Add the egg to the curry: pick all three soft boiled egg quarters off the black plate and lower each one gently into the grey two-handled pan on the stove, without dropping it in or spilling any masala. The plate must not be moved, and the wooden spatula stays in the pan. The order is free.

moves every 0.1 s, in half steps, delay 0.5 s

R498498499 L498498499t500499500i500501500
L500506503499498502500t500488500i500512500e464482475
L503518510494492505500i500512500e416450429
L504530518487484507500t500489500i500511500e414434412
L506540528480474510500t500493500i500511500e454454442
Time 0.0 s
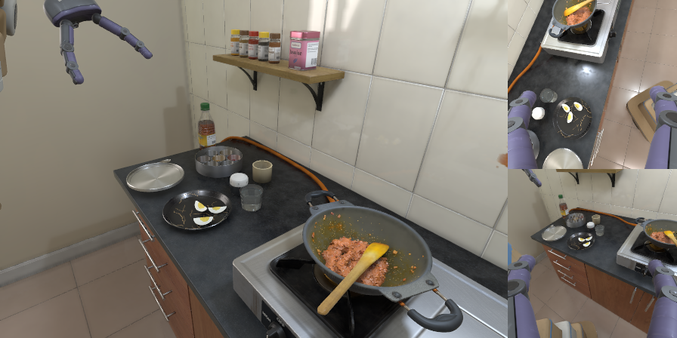C527 R438531291529535589593512465126t500426646i500574647e399493177 L436522397559576475443517419126t500575646i500426647e354500439

L511550531476468512500t500494500i500511500e490478480
R499498502 L514554531476466514500t500495500i500511500e511494506
L512554530476464514500t500494500i500511500e522516527
L511550529476462514500t500493500i500511500e529536541
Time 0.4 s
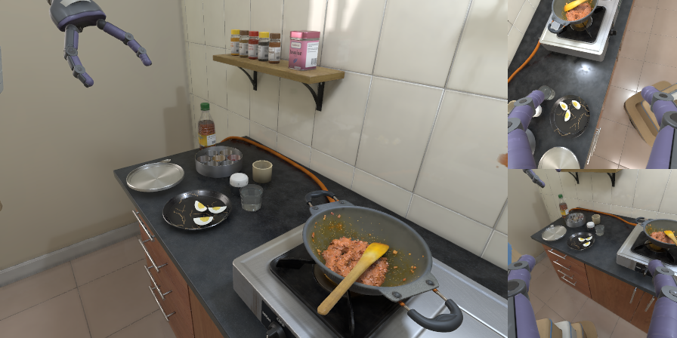C527 R438531291529535589593513465126t500426646i500574647e399493178 L437526399558578474447511416108t500563646i500438647e342491428

L508544526478462516500t500492500i500511500e534546544
L507542523478462516500t500492500i500511500e533544539
L508540522478460516500t500492500i500512500
L508540522478460516500t500492500i500505500
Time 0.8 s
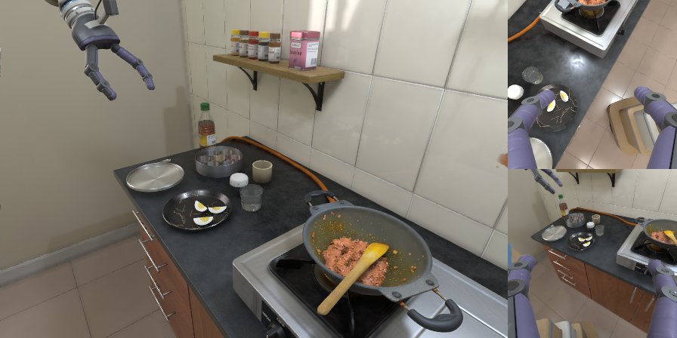C527 R438531291529535589593513465126t500426646i500574647e399493177 L440537406556579474470490405088t500555646i500451647e344490428

L508538522481460515500t500493500i500505500
L507536521482460514500t500489500
L507536521482460514500t500497499i500508498
L507536521482460514500t500487497i500522494
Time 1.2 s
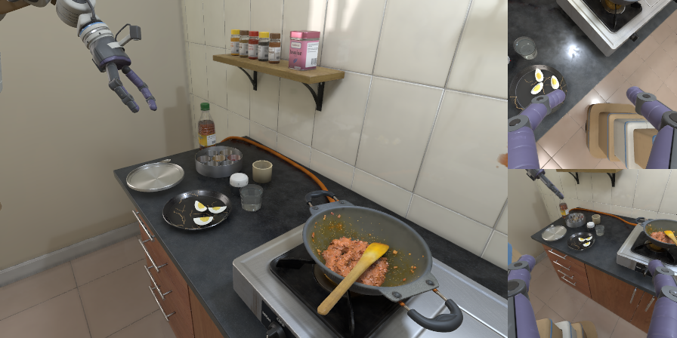C527 R438531291529535589593513465126t500426646i500574647e399493177 L442547411554581475499471404065t500545646i500464647e350498436

L507536521480458512500t500495499i500506499
L508536519481458511500t500486498i500512497
L508536519484458511500t500502501i500488503
L506534518484458511500t500504501
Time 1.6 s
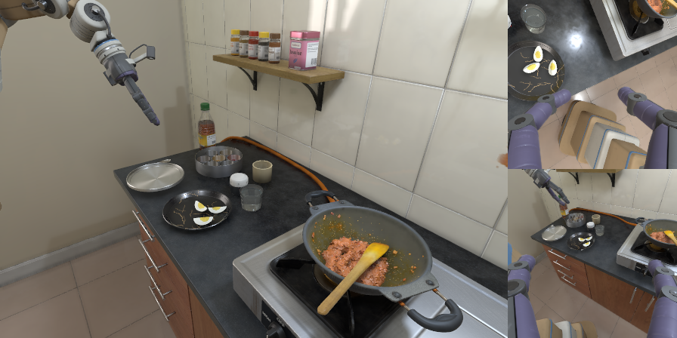C527 R438531291529535589593513465126t500426646i500574647e399493177 L445556416551583478529459414049t500535646i500469647e354499438

L508536519484456511500
L507536521484456511500
L508536519484456511500
L508534519484456508500
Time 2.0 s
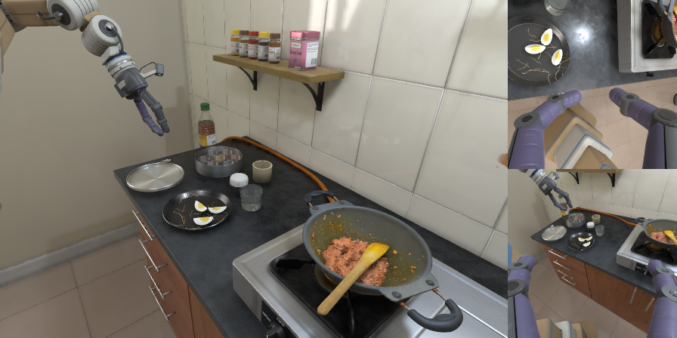C527 R438531291529535589593513465126t500426646i500574647e399492178 L447564420550585481557452433027t500525645i500481644e357500440

L508536519485456506500
L507536521488456506500
L507538521488456506500
L508538519486456505500
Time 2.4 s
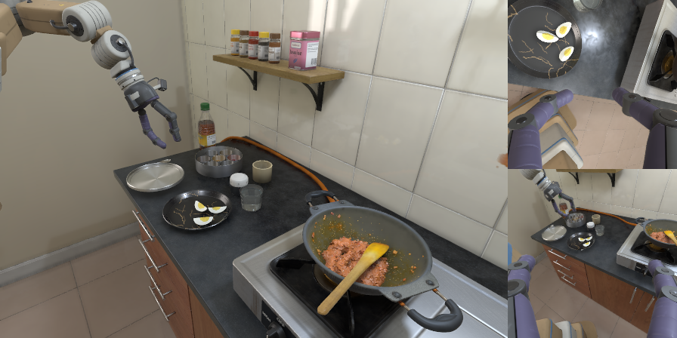C527 R438531291529535589593513465126t500426646i500574647e399492177 L449573425548587486578451462045t500531646i500470647e362502442

L508542519486456505500
L507542521488456503500
L508544522486454505500
L508544522487456507500
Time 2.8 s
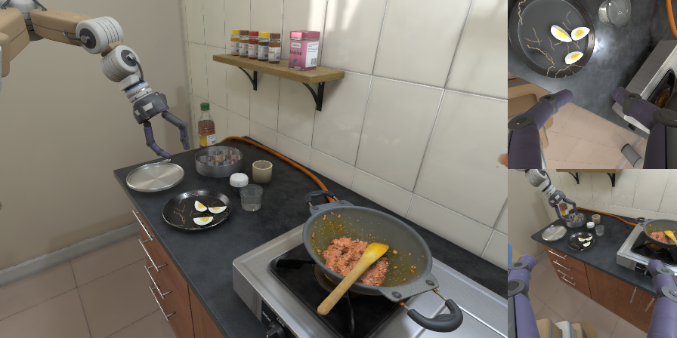C527 R438531291529535589593513465126t500426646i500574647e399492177 L451581430547588492588453494045t500531646i500470647e366504444

L511548521489458511500
L513548523489458517500
L511548521490462520500
L511548521491464521500
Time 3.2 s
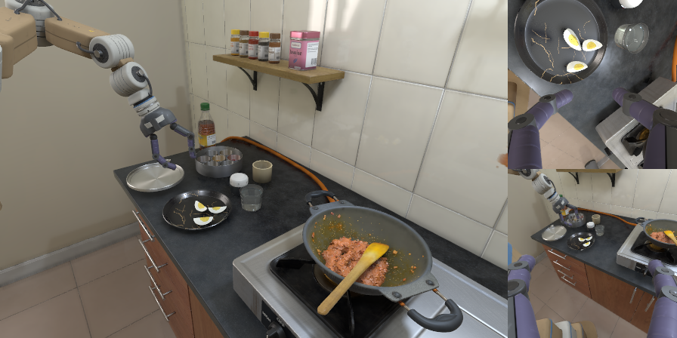C527 R438531291529535589593513465126t500426646i500574647e399492177 L454591435545589498586457529045t500531646i500470647e372507446

L508544519494472518500
L506532512496480512500
L502518507498488506500
L499506502
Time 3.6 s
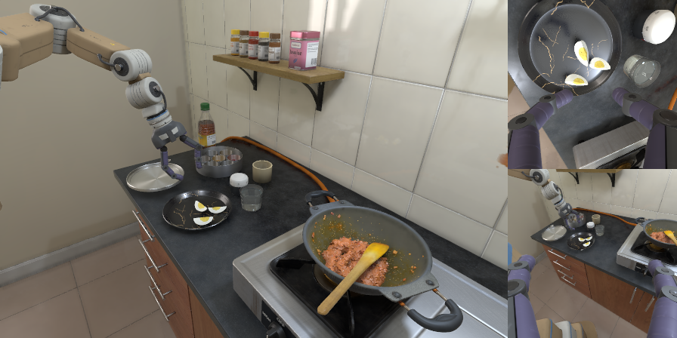C527 R438531291529535589593513465126t500426646i500574647e399492177 L456603440534594502577471557045t500531646i500470647e384512448

L498498499500498500500
L497496498
Lt500499500i500501500
L500506500499500504500t500496500i500505500
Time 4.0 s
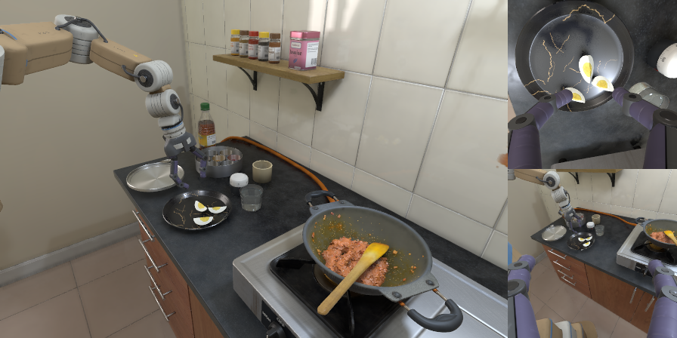C527 R438531292529535589593513465126t500426646i500574647e398493177 L458611443525597502569481570045t500531646i500470647e393516448

L504520498499500512500
L511542496498500519500t500500501i500501500
L515560497498500526500t500499500i500502500
L515558497498500529500
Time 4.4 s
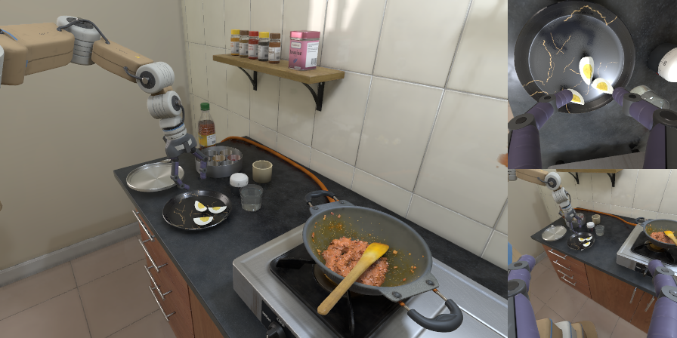C527 R438531291529535589593513465126t500426646i500574647e398493177 L458611443524597502568481570045t500531646i500470647e393516448

L511544496500498523500i500503500
L505526496500498513500t500499500
Li500501500
Lt500499500i500499500
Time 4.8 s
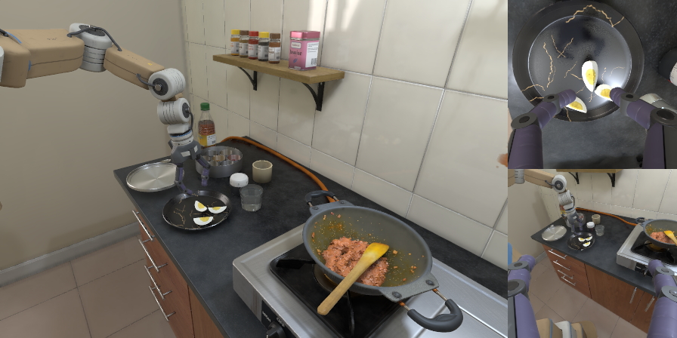C527 R438531291529535589593513465126t500426646i500574647e399492177 L460620443511599501570492571039t500529646i500473647e405523445

Lt500499500
hold
hold
hold
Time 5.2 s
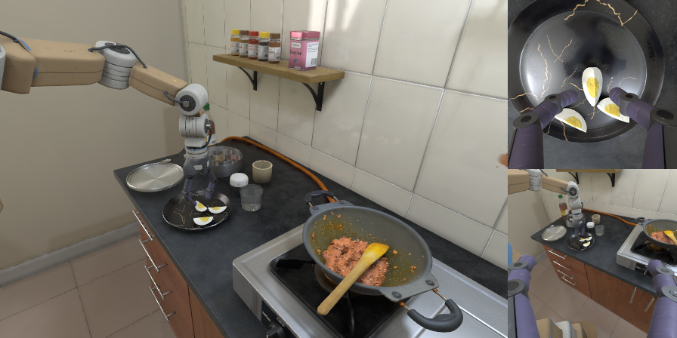C527 R438531291529535589593513465126t500426646i500574647e398492177 L462627443500600500570500571035t500527646i500476647e415529441

L497494498
hold
L497494498
hold
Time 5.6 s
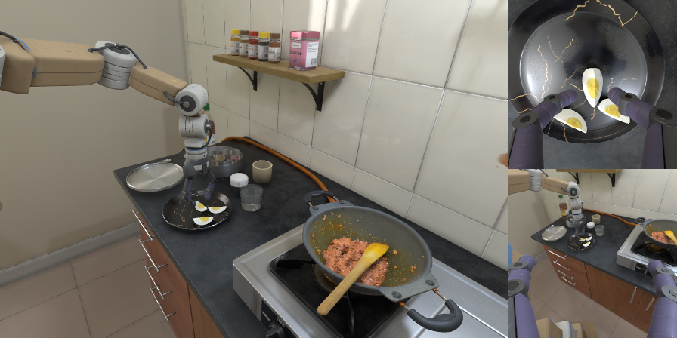C527 R438531291529535589593513465126t500426646i500574647e398492177 L462627443500600500570500571035t500526646i500475647e415529441

hold
Li500501500
L498500499500502500500t500499500i500502500
L497504500t500498500
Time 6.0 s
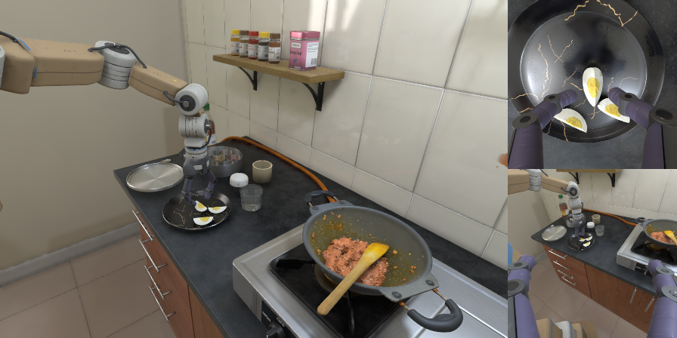C527 R438531291529535589593513465126t500426646i500574647e398492177 L462627443500600500570500571035t500526646i500475647e415529441

L497506500500502500500t500499500
L497506500
L497506500500502500500t500499500
L497508500
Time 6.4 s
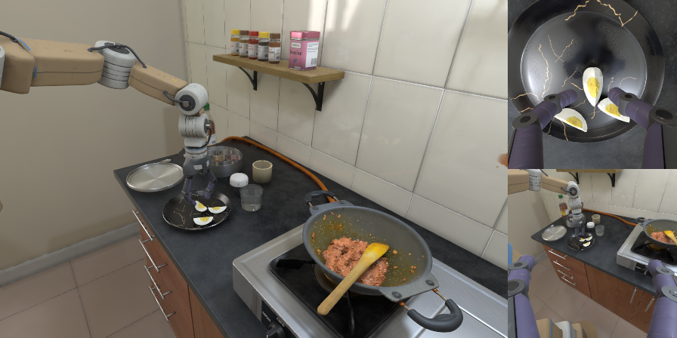C527 R438531291529535589593513465126t500426646i500574647e398492177 L462627443500600500571500571034t500526646i500475647e415529441

L498506499
L497506498
L497506498
L497506500
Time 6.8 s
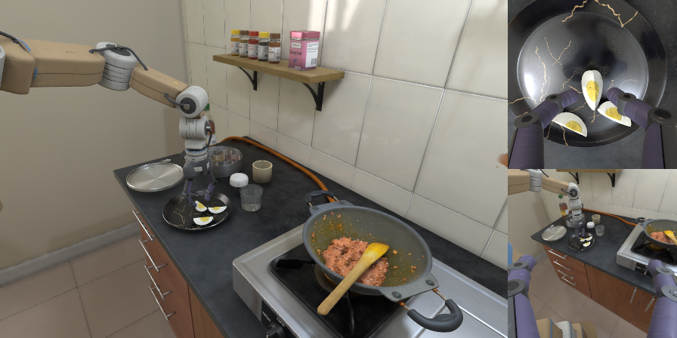C527 R438531292529535589593513465126t500426646i500574647e398492177 L461629443500600500572500570032t500525646i500476647e415530440

L498504499
L497504498
L497504498
L498504499
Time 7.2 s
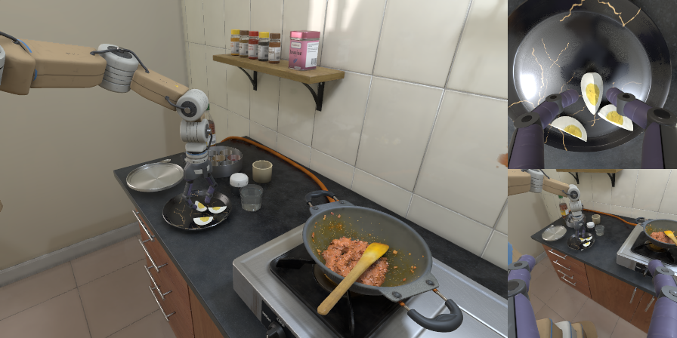C527 R438531291529535589593513465126t500426646i500574647e398492177 L461631443500600500572500570031t500524646i500476647e416531440

L498502499
L498502499
L497504498
L497496498
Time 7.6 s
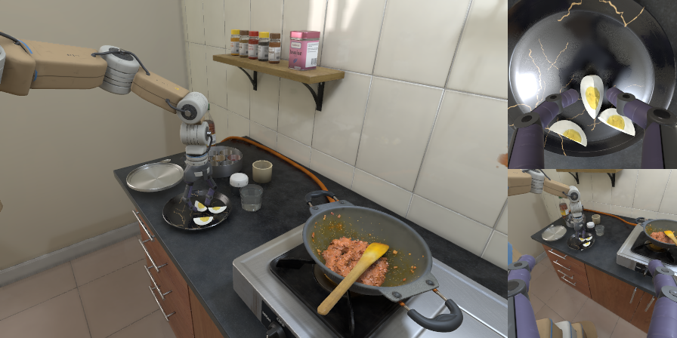C527 R438531291529535589593513465126t500426646i500574647e398492177 L461633443500600500572500570031t500524646i500476647e416532440

hold
hold
hold
hold
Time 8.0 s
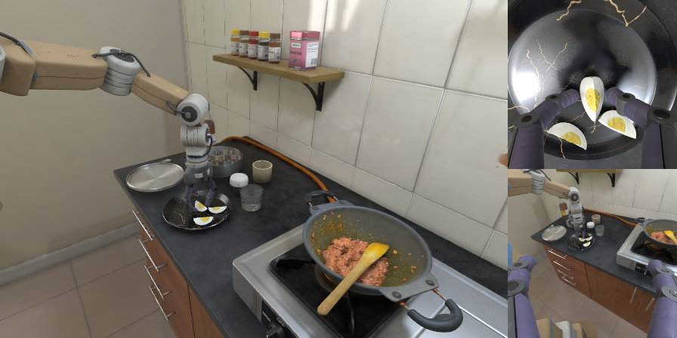C527 R438531291529535589593513465126t500426646i500574647e398492177 L461634443500600500572500570031t500524646i500477646e417532439

hold
Lt500490500i500510500
Lt500489500i500512500
Lt500492500i500509500
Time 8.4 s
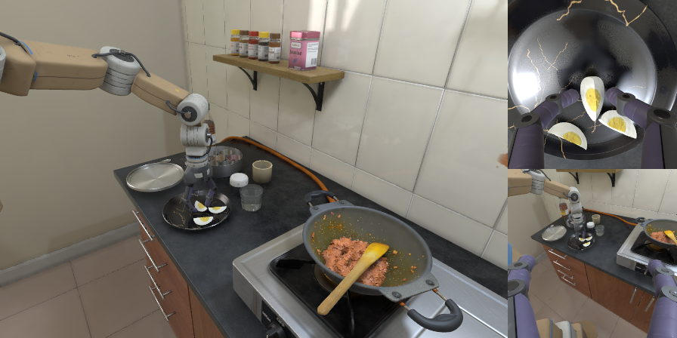C527 R438531292529535589593513465126t500426646i500574647e399492177 L461633443500600500572500570031t500524646i500476646e417532439

Lt500499499i500503499
Lt500498499i500504499
hold
hold
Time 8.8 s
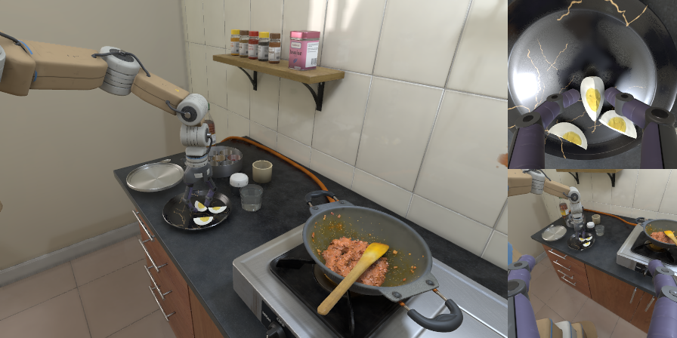C527 R438531291529535589593513465126t500426646i500574647e398492177 L461633443500600500572500570019t500517646i500482647e417532439

hold
hold
hold
hold
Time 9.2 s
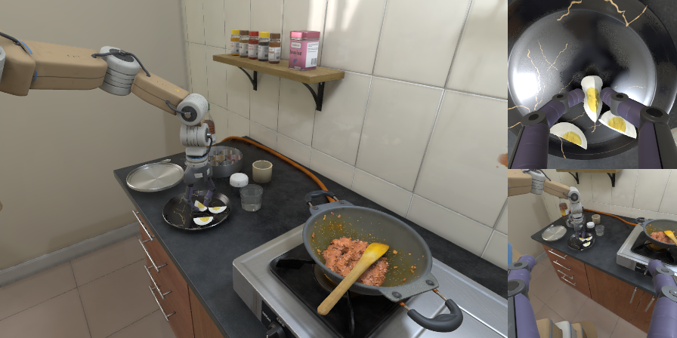C527 R438531292529535589593513465126t500426646i500574647e399492177 L461633443500600500572500570016t500516646i500484647e417532439

hold
L498496499
L498494499
L498492499
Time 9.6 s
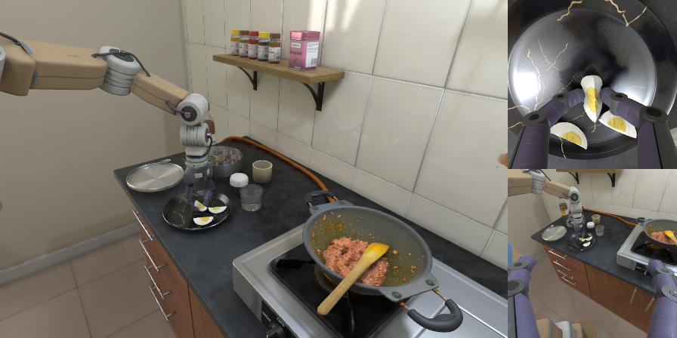C527 R438531291529535589593513465126t500426646i500574647e399492177 L461633443500600500572500570015t500516646i500484647e417532439

L498488499
L498480499
L497476498
L497474498
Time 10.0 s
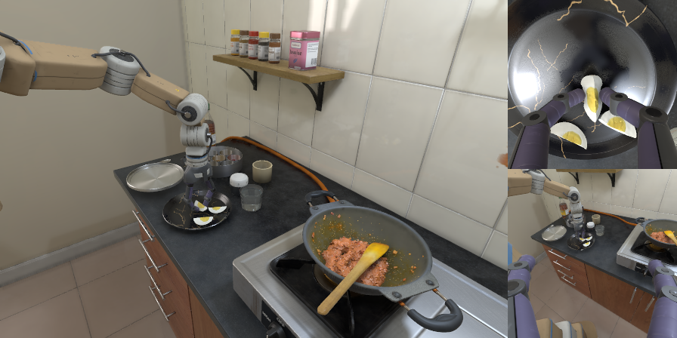C527 R438531292529535589593513465126t500426646i500574647e399492177 L461633443500600500572500570015t500516646i500484647e417532439

L497474498
L497482498
L498492499
L498496499
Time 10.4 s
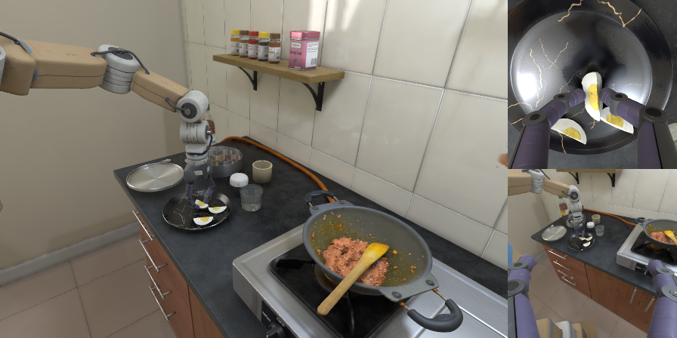C527 R438531291529535589593513465126t500426646i500574647e398492177 L461630443500600500572500570014t500516646i500485647e416531440

hold
L498494496
L501484496501500498500
L502470494502500494500
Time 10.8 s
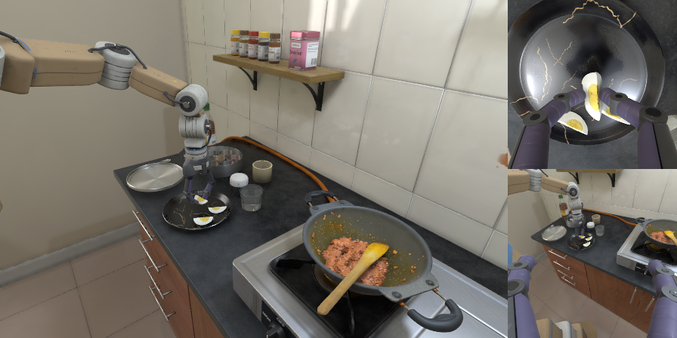C527 R438531291529535589593513465126t500426646i500574647e398492177 L461627443500600500572500570014t500516646i500485647e415529441

L508450486501500486500
L517436478499500479500
L533430465499498469500
L547428453498498460500
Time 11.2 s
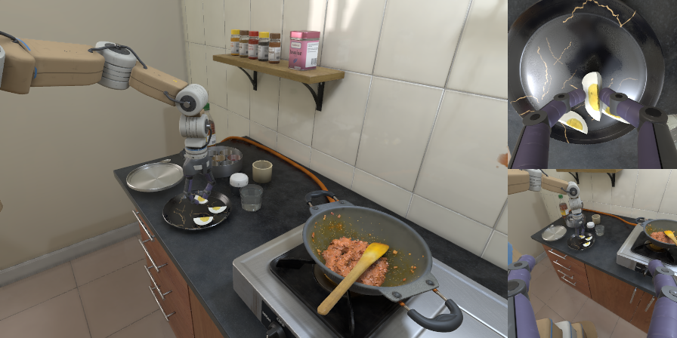C527 R438531292529535589593513465126t500426646i500574647e398492177 L462626443500600500572500570014t500516646i500485647e415529441

L557432443493500457500
L566438438490500457500
L570442436489500466500
L570442436487500477500
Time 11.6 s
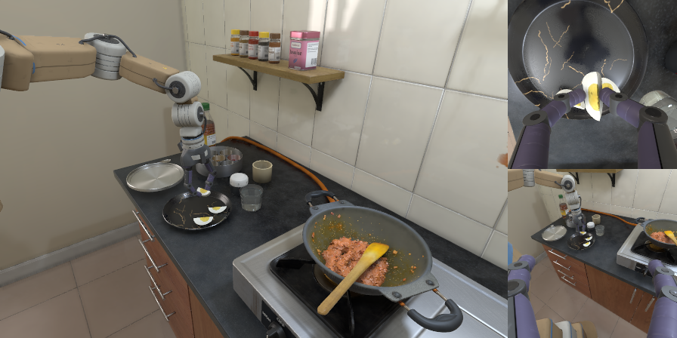C527 R438531292529535589593513465126t500426646i500574647e398493177 L466614438516599500570489570014t500516646i500485647e407523445

L573440435489500489500
L573440435491500495500
L573440435492500497500
L570442436492500497500
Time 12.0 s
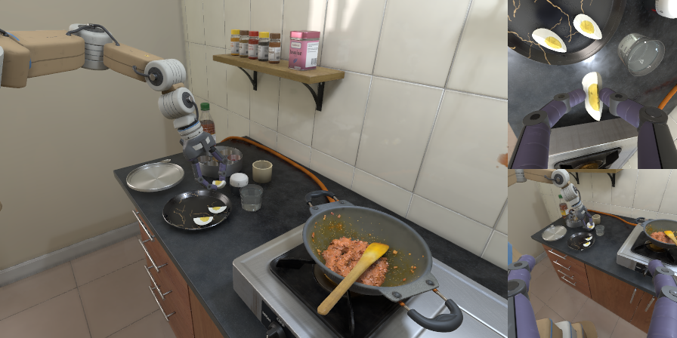C527 R438531291529535589593513465126t500426646i500574647e399492177 L481601426543590495564473572014t500516646i500485647e402520446

L570446436493500499500e582500457
L573450432493500499500e586494448
L578454429494500498500e584490441
L579460427494500498500
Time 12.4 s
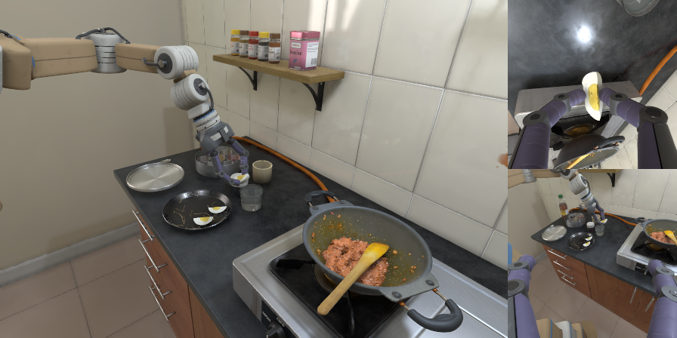C527 R438531291529535589593513465126t500426646i500574647e399492177 L497589412548587489563475574014t500516646i500485647e414523442

L581468429495500496500
L580478430495498496500
L581490429498498496500
L581502426501496493500
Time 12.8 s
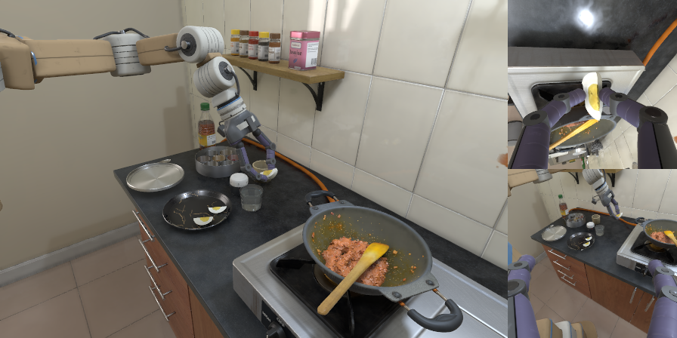C527 R438531291529535589593513465126t500426646i500574647e398492177 L513579398548586484563479575014t500516646i500485647e431522431

L578522426504496488500
L569540434507496485500
L554568451505496486500
L536586467504496488500
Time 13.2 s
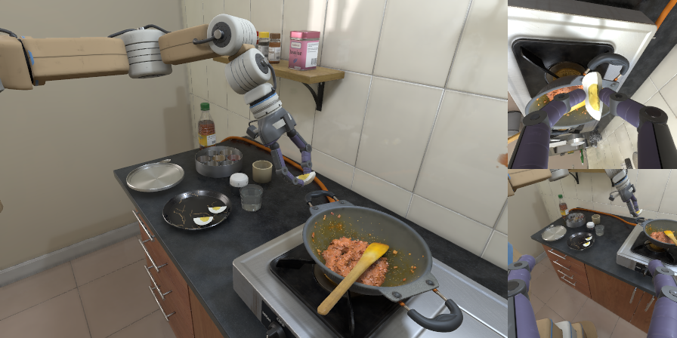C527 R438531291529535589593513465126t500426646i500574647e398492177 L531574383549585481562481576014t500516646i500485647e447520414

L517584485500498490500
L502572497
L496550502499500494500
L496530502
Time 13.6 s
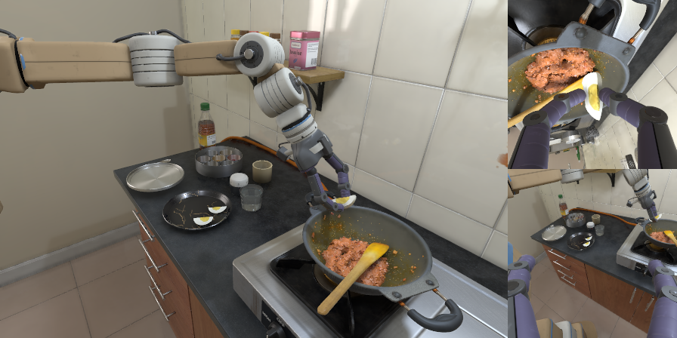C527 R438531291529535589593513465126t500426646i500574647e398492177 L546583368556581484559474577014t500516646i500485647e455523396

L496514502
L494504501
hold
hold
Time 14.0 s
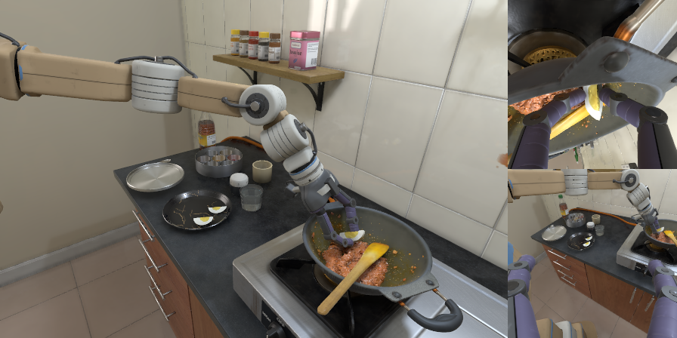C527 R438531291529535589593513465126t500426646i500574647e398492177 L549598366560579485557472577014t500516646i500485647e455532392

hold
hold
L493496502
hold
